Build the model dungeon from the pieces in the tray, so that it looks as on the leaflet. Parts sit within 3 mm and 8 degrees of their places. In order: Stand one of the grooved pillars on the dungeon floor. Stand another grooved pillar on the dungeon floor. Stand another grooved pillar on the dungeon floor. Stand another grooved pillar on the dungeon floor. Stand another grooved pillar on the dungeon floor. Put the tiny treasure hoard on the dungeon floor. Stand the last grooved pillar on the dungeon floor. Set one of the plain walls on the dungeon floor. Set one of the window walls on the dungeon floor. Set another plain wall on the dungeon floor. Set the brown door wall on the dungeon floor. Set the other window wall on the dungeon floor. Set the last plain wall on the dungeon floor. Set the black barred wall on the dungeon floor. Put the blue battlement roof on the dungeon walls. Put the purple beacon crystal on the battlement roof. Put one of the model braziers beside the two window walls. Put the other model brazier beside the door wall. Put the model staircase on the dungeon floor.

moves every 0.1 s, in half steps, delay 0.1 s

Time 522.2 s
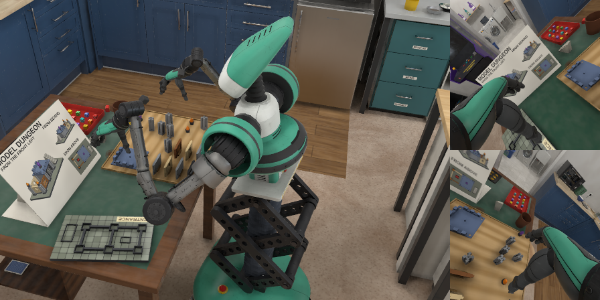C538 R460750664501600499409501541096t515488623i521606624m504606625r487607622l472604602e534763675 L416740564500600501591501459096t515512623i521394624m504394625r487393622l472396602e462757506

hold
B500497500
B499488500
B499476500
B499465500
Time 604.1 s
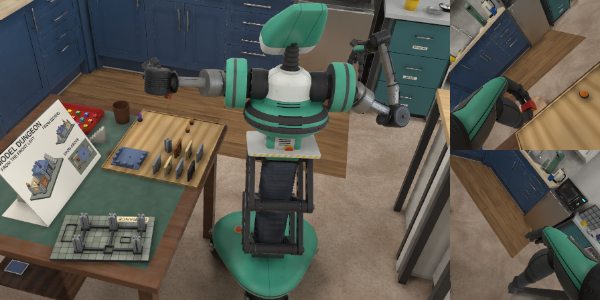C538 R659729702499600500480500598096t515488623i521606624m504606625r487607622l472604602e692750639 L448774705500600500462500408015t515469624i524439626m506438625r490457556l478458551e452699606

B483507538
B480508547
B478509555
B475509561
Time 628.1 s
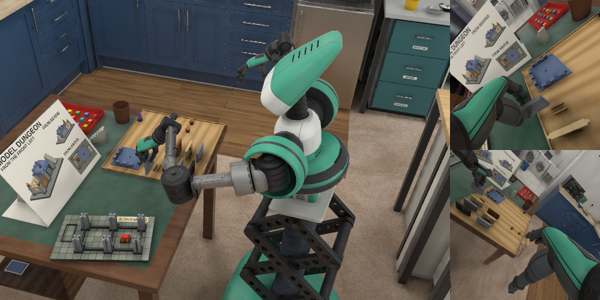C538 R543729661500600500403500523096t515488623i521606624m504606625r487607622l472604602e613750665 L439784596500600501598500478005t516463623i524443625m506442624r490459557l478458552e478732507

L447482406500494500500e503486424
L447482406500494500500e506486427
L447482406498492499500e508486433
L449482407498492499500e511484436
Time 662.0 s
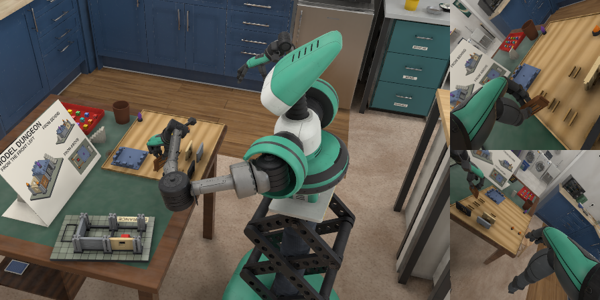C538 R543729661500600500403500523096t515488623i521606624m504606625r487607622l472604602e612750666 L453779596499600500574501433005t515462623i524442625m506442625r490458556l478458551e477729493

L464482391501538498500e530474396
L466484391499536497500
L465482393499536497500
L465482393501536498500
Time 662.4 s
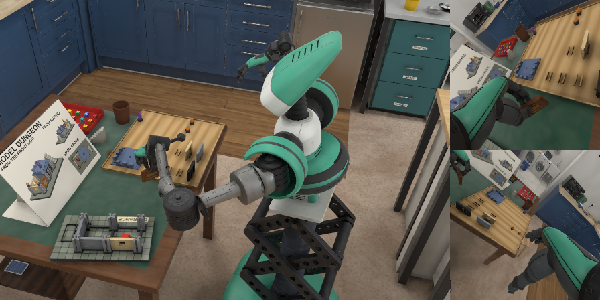C538 R543729661500600500403500523096t515488623i521606624m504606625r487607622l472604602e612750666 L446776573499600500554500416005t515462623i524442625m506442625r490458556l478458551e484724471

L463482392501536498500
L463482392501538498500
L463482392501538498500
L465484393500536500500
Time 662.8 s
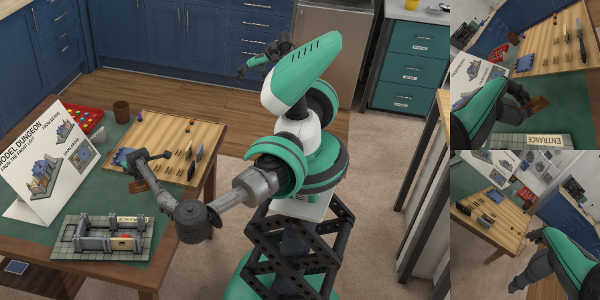C538 R543729661500600500403500523096t515488623i521606624m504606625r487607622l472604602e612750666 L438772551500600500531500405005t515462623i524442625m506442625r490458556l478458551e492721458

L467486398500534500500
L470490408499532497500
L479508437499522497500
L487524465498512499500e499498502
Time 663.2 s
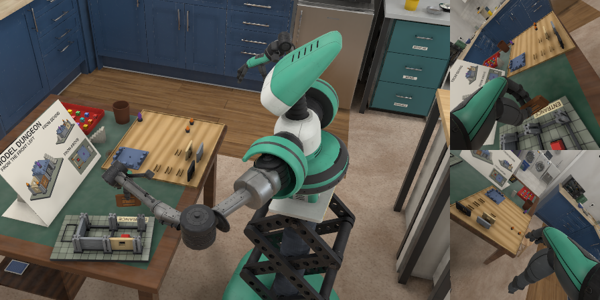C538 R543729661500600500403500523096t515488623i521606624m504606625r487607622l472604602e612750666 L431769530499600500506500400005t515462623i524442625m506442625r490458556l478458551e495720454

L496522488
L499506497
hold
hold
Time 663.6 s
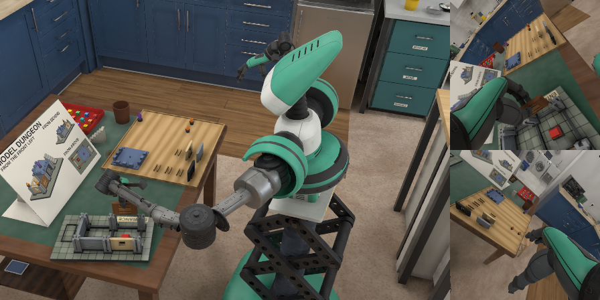C538 R543729661500600500403500523096t515488623i521606624m504606625r487607622l472604602e612750665 L429773525500600499501499400005t515462623i524442625m506442625r490458556l478458551e495720454

L501502498503502499500
L501506498504504500500
L501510496506506500500
L501510496506504500500
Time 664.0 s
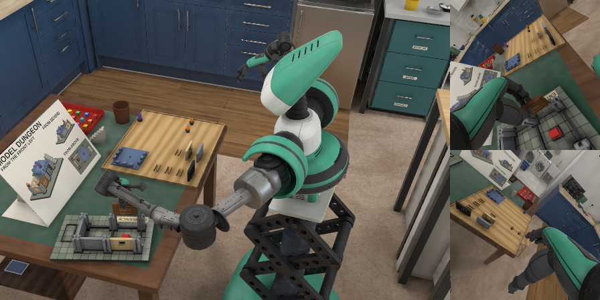C538 R543729661500600500403500523096t515488623i521606624m504606625r487607622l472604602e612750665 L430774525500600501499501400005t515462623i524442625m506442625r490458556l478458551e495720454

L503510499504502500500
L502510501503502499500
L500510500
L500510500
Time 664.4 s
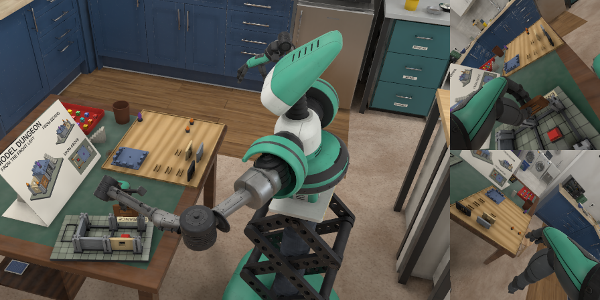C538 R543729661500600500403500523096t515488623i521606624m504606625r487607622l472604602e612750665 L430776525501600504497504400005t515462623i524442625m506442625r490458556l478458551e496721454

L500510500
L500510500
L500506500
hold
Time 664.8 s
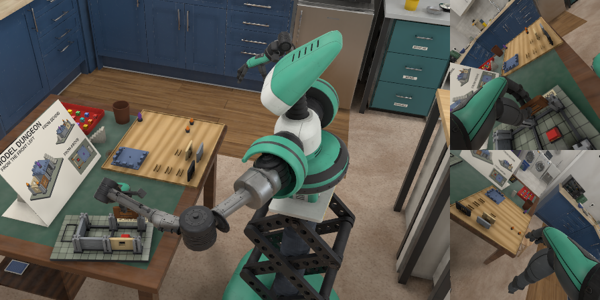C538 R543729661500600500403500523096t515488623i521606624m504606625r487607622l472604602e612750665 L430778525501600504497504400005t515462623i524442625m506442625r490458556l478458551e495722454

hold
L500512500
L500526500
L500536500
L500536500
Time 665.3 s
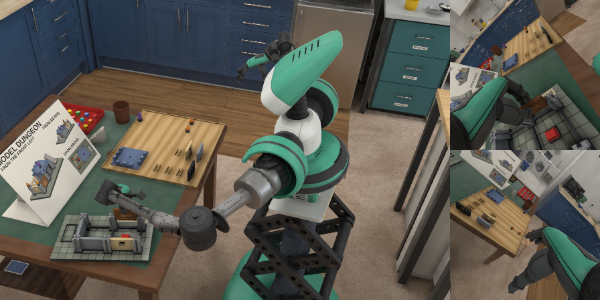C538 R543729661500600500403500523096t515488623i521606624m504606625r487607622l472604602e612750665 L430781525501600504497504400005t515462623i524442625m506442625r490458556l478458551e495723455

L500532500
L501526498
L501520498
L502514501t501490497i499506498m500505498
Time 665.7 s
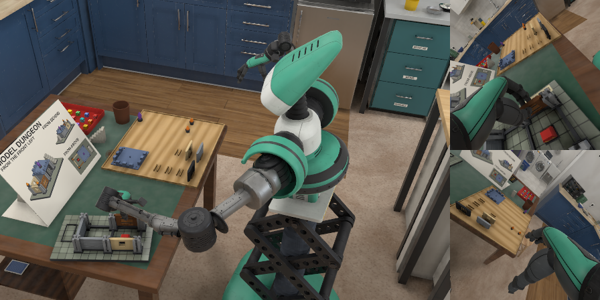C538 R543729661500600500403500523096t515488623i521606624m504606625r487607622l472604602e612750665 L430788525501600504497504400005t515462623i524442625m506442625r490458556l478458551e495725456

Lt500497499i500502499m500502499
Lt500501500i500499500m500499500
Lt500501500i500498500m500498500
Lt500501500i500498500m500498500
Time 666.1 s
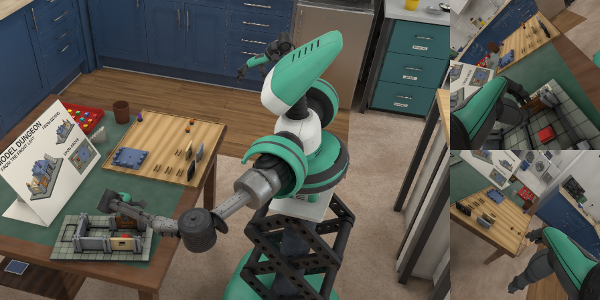C538 R543729661500600500403500523096t515488623i521606624m504606625r487607622l472604602e612750665 L430790525501600504497504400007t515464624i524442625m506442625r490458556l478458551e495725456

Lt500502500i500497500m500497500
Lt500503500i500497500m500497500
Lt500503500i500498500r500501501l500501501
Lt500503500m500498500r500503503
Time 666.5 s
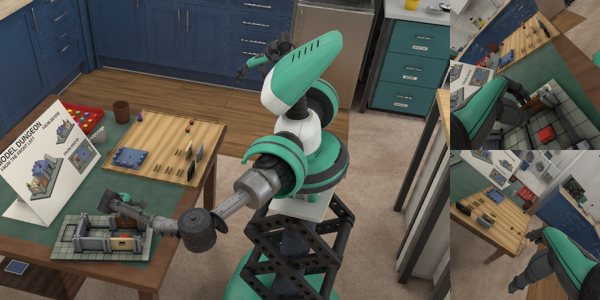C538 R543729661500600500403500523096t515488623i521606624m504606625r487607622l472604602e612750665 L430790525501600504497504400013t515466624i524438625m506439625r490458556l478458551e495725456

Lt500503500i500499500r500502506l501502505
L500496500l500501503
L500480500l501501505
L502464505500498500500t500502501i500498501m500498501r500500502l500501504
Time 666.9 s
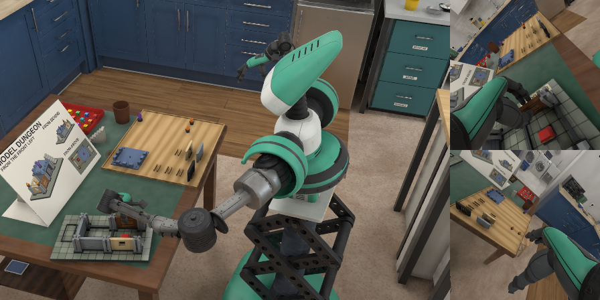C538 R543729661500600500403500523096t515488623i521606624m504606625r487607622l472604602e612750665 L430790525501600504497504400018t515469624i524437625m506437625r490460561l478460555e495725456

L515464533498488499500r500500502l501501504
L530474564498476499500m500499500r500500502l500500502
L538488587498468499500r500500502
L544498595498464499500r500500502l500500501e494492504
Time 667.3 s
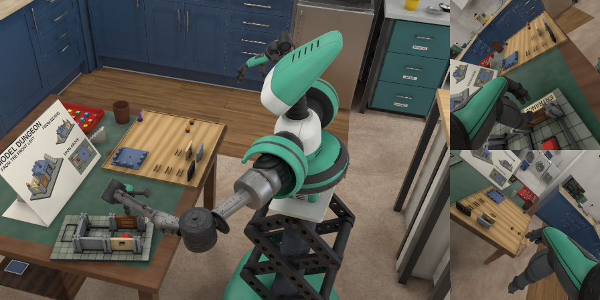C538 R543729661500600500403500523096t515488623i521606624m504606625r487607622l472604602e612750665 L433783532501600503506503400022t515471625i524435626m506435626r490460564l479461559e496723454

L546504600500464500500
L546504600500462500500
L547504598500462500500
L544502600500462500500
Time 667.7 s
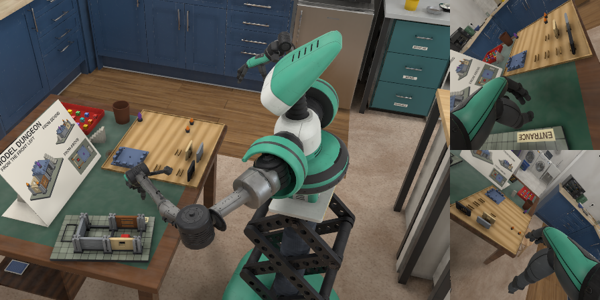C538 R543729661500600500403500523096t515488623i521606624m504606625r487607622l472604602e612750666 L442783552500600503531502405022t515472625i524435626m506435625r490460566l478461560e493723457

L544502600498462499500
L544502600498462499500
L544504600500462500500e461520582
L546504600499462502500
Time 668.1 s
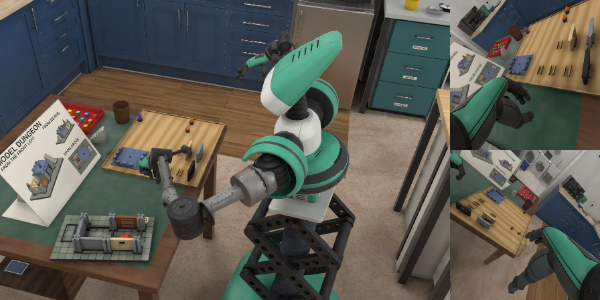C538 R543729661500600500403500523096t515488623i521606624m504606625r487607622l472604602e612750666 L452784573501600502555501417022t515472625i524435626m506435625r490460566l478461560e485727469

L546502600499462502500
L546502600500462500500
L544502600500462500500
L547502598497462501500e497516629
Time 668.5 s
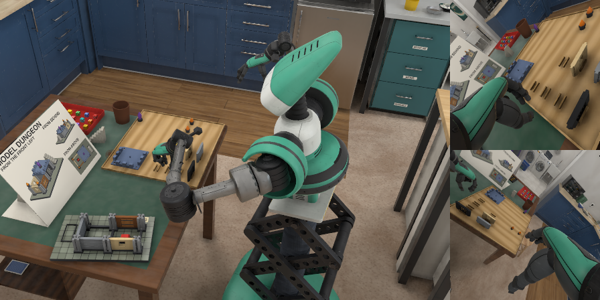C538 R543729661500600500403500523096t515488623i521606624m504606625r487607622l472604602e612750666 L462785594500600501575501434022t515472625i524435626m506435625r490460566l478461560e479733491

L547504598497462501500e508510633
L547504598499464502500e521510634
L544504593499466502500e534510626
L541502586499468502500e541506613
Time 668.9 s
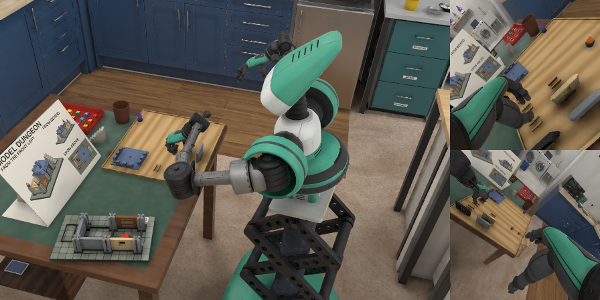C538 R543729661500600500403500523096t515488623i521606624m504606625r487607622l472604602e612750666 L471786615500600500590500457022t515472625i524435626m506435625r490460566l478461560e480736519

L530506562500476500500e536502582
L518512537500486500500
L507508515
hold
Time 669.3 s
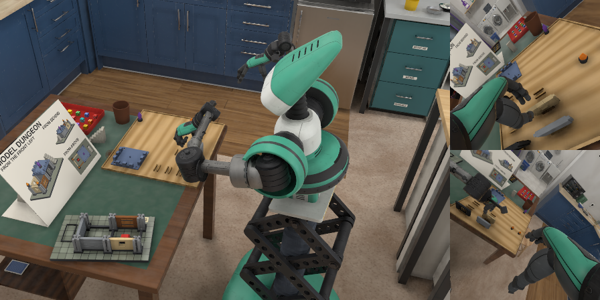C538 R543729661500600500403500523096t515488623i521606624m504606625r487607622l472604602e612750666 L477787629500600500597500474022t515472625i524435626m506435625r490460566l478461560e487737537

hold
hold
L504508512
L506518524t500496499i500504499m500502500
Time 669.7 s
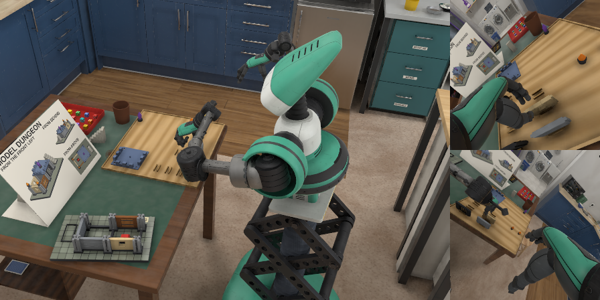C538 R543729661500600500403500523096t515488623i521606624m504606625r487607622l472604602e612750666 L478787630500600500597500474022t515472625i524435626m506435625r490460566l478461560e488737538

L504526523i500503499m500501500
L503528514t501491498i499505499m500503499r500500499l501500498
L501518503t500501500i500499500m500500501r500500501l501500500
L500506500t500496499i500502500m500502500r500500499l500500499
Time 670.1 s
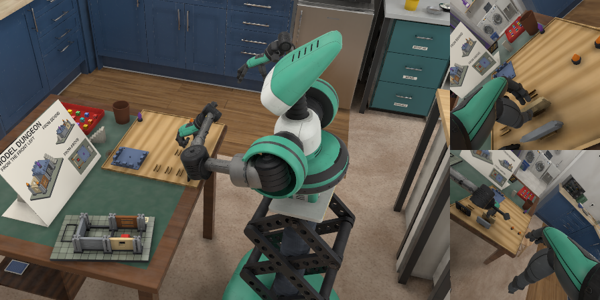C538 R543729661500600500403500523096t515488623i521606624m504606625r487607622l472604602e612750666 L479792634500600500597500474015t515467624i524438625m506437625r490460566l479461560e491739542

Lt499502501i501500501m500501501r500500501l500500501
Lt500499500i500501500m500501499
Lt501494498i499503499m500504498r500499499l500499499
Lt500497500i500505500m500505500r500499500l500499500
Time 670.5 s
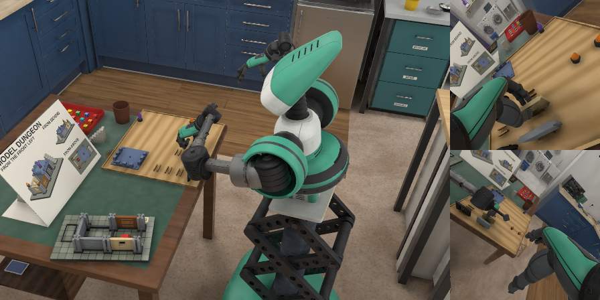C538 R543729661500600500403500523096t515488623i521606624m504606625r487607622l472604602e612750666 L479793634500600500597500474013t515466624i524439625m506438625r490460566l479461560e491739542

Lt500498501m500503501
Lt500501501i500499500m500498501r500500501l500500501
Lt501493497i499501498m500500498r500500499l501500499
Lt502486495i499504498m500504497r500500497l501500497
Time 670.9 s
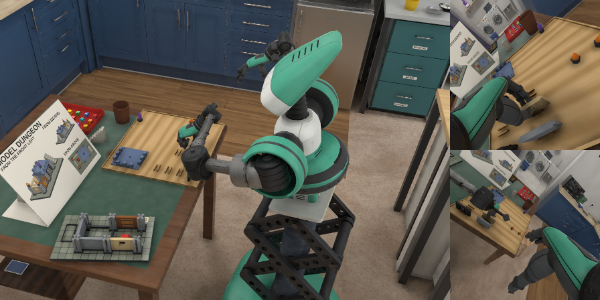C538 R543729661500600500403500523096t515488623i521606624m504606625r487607622l472604602e612750666 L479793634500600500597500474009t515465625i524442626m506441625r490459566l478460560e491739542

Lt502486495i499506498m500506497
Lt501488496i499508498m499507498r500500497l501500497
Lt501488496r500500497l500500498
Ll500500498
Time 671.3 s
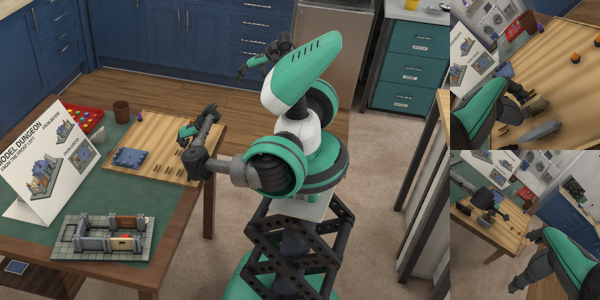C538 R543729661500600500403500523096t515488623i521606624m504606625r487607622l472604602e612750666 L479793634500600500597500474006t516461623i524441625m506441624r490459563l479460557e491739542

Lt501487495i499508497r500500497l500500498
Lt501486495l500499498
L501496498r500499497l500499498
L500480496
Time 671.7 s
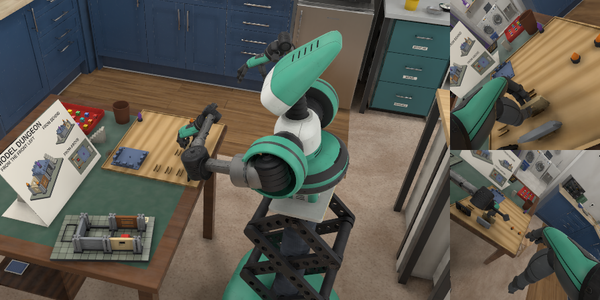C538 R543729661500600500403500523096t515488623i521606624m504606625r487607622l472604602e612750666 L479793634500600500597500474005t515462623i524442625m506442625r490460559l479460554e491739542

L498464489500498500500r500499498l500499498
L489458460500496500500
L481460431500496500500e461486439
L472468409500494500500t502486495r499499499e456488418
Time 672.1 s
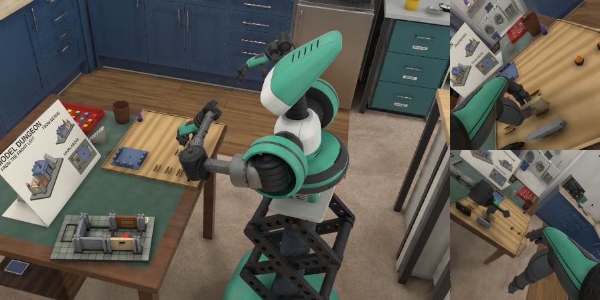C538 R543729661500600500403500523096t515488623i521606624m504606625r487607622l472604602e612750666 L478787630500600500597500476005t515462623i524442625m506442625r490458557l478459552e488738539

L468478396500494500500e462494407
L467484394498494499500e468498401
L469484395498494499500e477494400
L469484395499492497500e484492400
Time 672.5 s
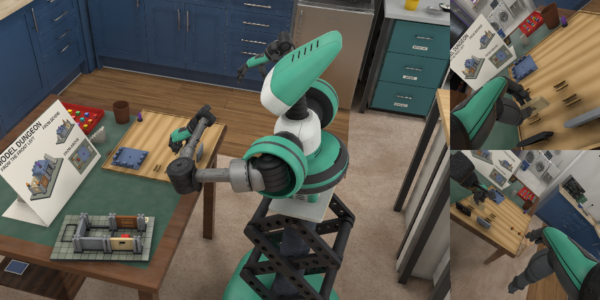C538 R543729661500600500403500523096t515488623i521606624m504606625r487607622l472604602e612750666 L471782610499600501598501479005t515462623i524442625m506442625r490458556l478458551e480736520

L468484392499492497500e491490397
L468486390498492499500e498488397
L468484392498494499500e505484395
L468484392498494499500e513482396
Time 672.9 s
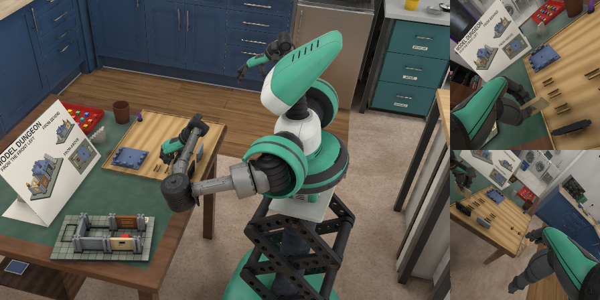C538 R543729661500600500403500523096t515488623i521606624m504606625r487607622l472604602e612750665 L465779588500600501599501485005t515462623i524442625m506442625r490458556l478458551e478734498

L469484395498494499500e521478397
L469484395498492499500e529476400
L469484395500492500500e537474401
L469484395501494498500e544470403
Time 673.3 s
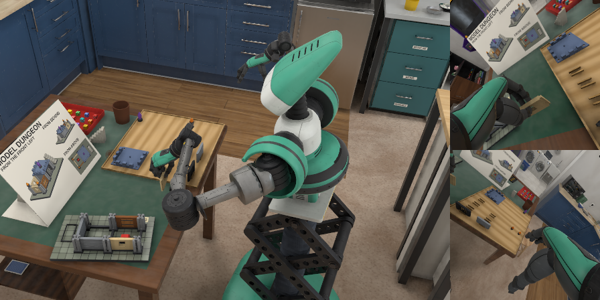C538 R543729661500600500403500523096t515488623i521606624m504606625r487607622l472604602e612750665 L458775565500600500599500489005t515462623i524442625m506442625r490458556l478458551e483729476

L469484395498494499500
L467482394498492499500
L469484393
L469482395500494500500
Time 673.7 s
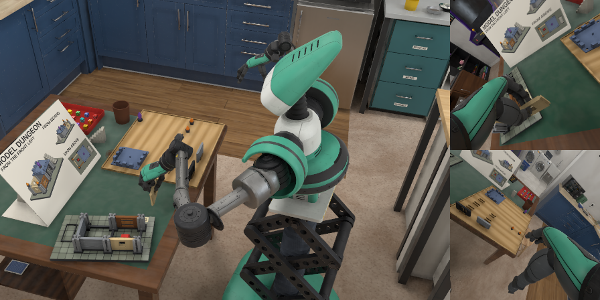C538 R543729661500600500403500523096t515488623i521606624m504606625r487607622l472604602e612750665 L451772543500600500600500494005t515462623i524442625m506442625r490458556l478458551e493723457

L471484395500492500500
L470486402500492500500
L473492411500494500500
L481508437
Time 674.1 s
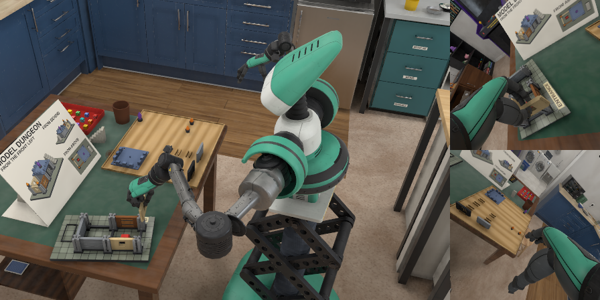C538 R543729661500600500403500523096t515488623i521606624m504606625r487607622l472604602e612750665 L445769521500600500600500499005t515462623i524442625m506442625r490458556l478458551e508716443

L489522466500498500500
L496520488
hold
hold
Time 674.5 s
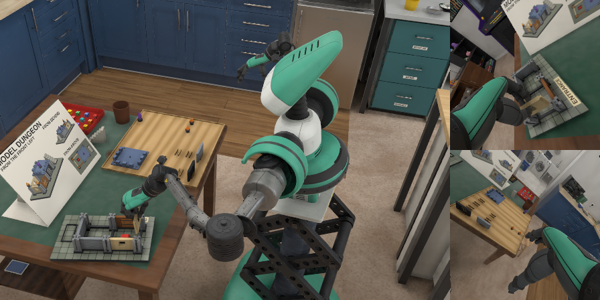C538 R543729661500600500403500523096t515488623i521606624m504606625r487607622l472604602e612750665 L442772512500600500600500501005t515462623i524442625m506442625r490458556l478458551e513713440

hold
L503502503499500504500
L503506503497500508500
L505510504499498508500
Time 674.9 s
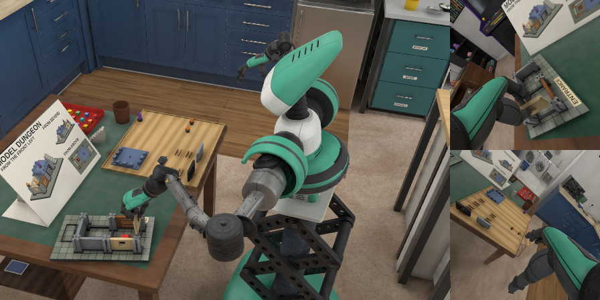C538 R543729661500600500403500523096t515488623i521606624m504606625r487607622l472604602e612750665 L442773513498600500600502501005t515462623i524442625m506442625r490458556l478458551e513713440

L506510502499498508500t503485494i498508497m500505498r500499499
L504510501
L502510501499500504500
L500512500
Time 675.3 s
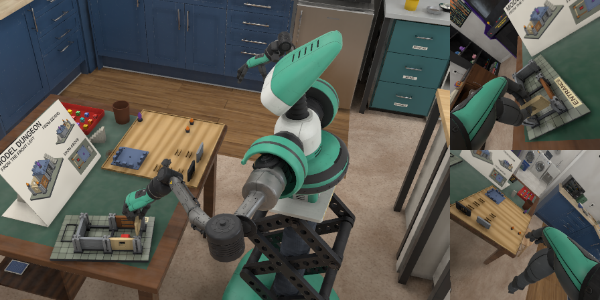C538 R543729661500600500403500523096t515488623i521606624m504606625r487607622l472604602e612750665 L443775513494600499600506502005t516462623i524442625m506441625r490457556l478458551e513714440

L500512500
L500512500
L500512500
hold
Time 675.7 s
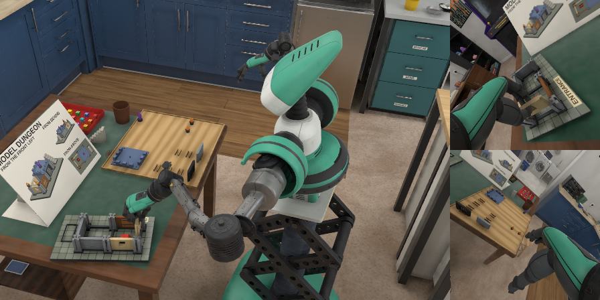C538 R543729661500600500403500523096t515488623i521606624m504606625r487607622l472604602e612750665 L443777513493600499600507502005t516462623i524442625m506441625r490457556l478458551e513714440

hold
hold
L500512500
L500526500
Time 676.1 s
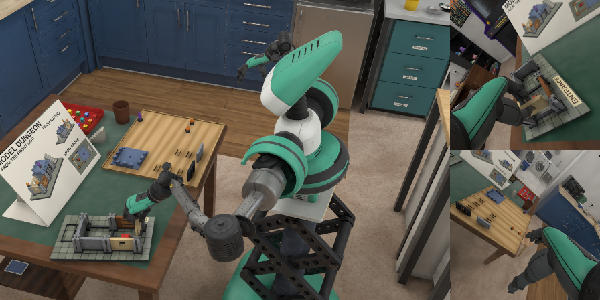C538 R543729661500600500403500523096t515488623i521606624m504606625r487607622l472604602e612750665 L443778513493600499600507502005t516462623i524442625m506441625r490457556l478458551e513714440

L500536500
L500536500
L500532500
L500524500
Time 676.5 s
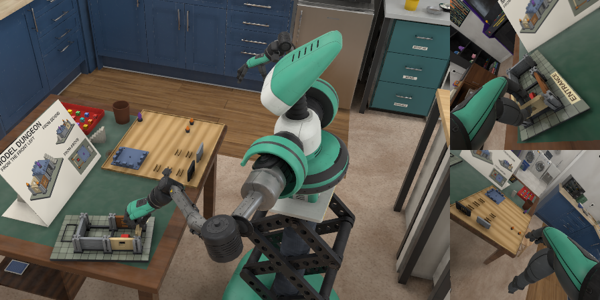C538 R543729661500600500403500523096t515488623i521606624m504606625r487607622l472604602e612750665 L443786513493600499600507502005t516462623i524442625m506441625r490457556l478458551e511716441

L500518500499500502500
L500514500t501489497i498507498m500504499
L500508500t500496499i499502499m500501499
Lt500501500i500499500m500499500
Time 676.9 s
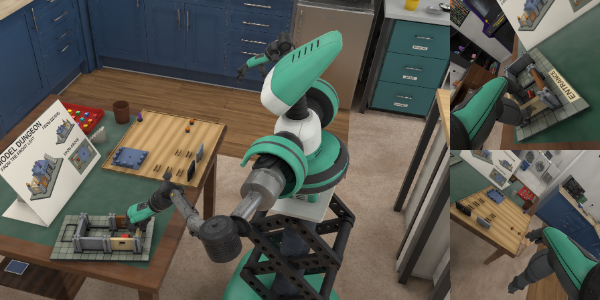C538 R543729661500600500403500523096t515488623i521606624m504606625r487607622l472604602e612750665 L443789513493600498600508502006t515462623i523442625m506441625r490457556l478458551e510717442

hold
Lt501502500i501498500m500498500
Lt501502500i500498500m500497500
Lt500503500i500497500
Lt500502500i500498500
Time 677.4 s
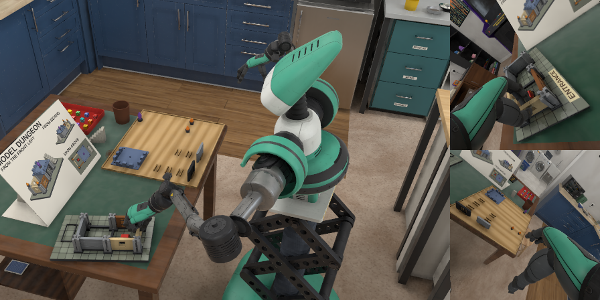C538 R543729661500600500403500523096t515488623i521606624m504606625r487607622l472604602e612750665 L443789513493600498600507502011t516465624i524440625m506439625r490457556l478458551e510717442

Lt500502500r500501502l500501502
Lt500502500i500499500m500499500r500502504
L500496500t499503500r500501503l501502505
L502482501i500499500r500501506l500501503
